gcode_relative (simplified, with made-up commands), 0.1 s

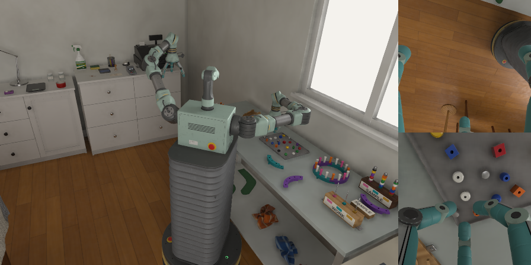R 527 -319 83, 0 0 -100, -99 12 0, 26, tips 0 -21 146, 18 11 146, -19 11 146. L 498 415 398, 0 0 -100, 0 -100 0, 142, tips 0 82 147, 71 -41 147, -71 -41 147. Base. Camera -1323 -428 1044, 82 29 -49, 34 -94 2

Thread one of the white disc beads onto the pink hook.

T1 G91 G1 X-0.7 Y0.4 Z-6.8
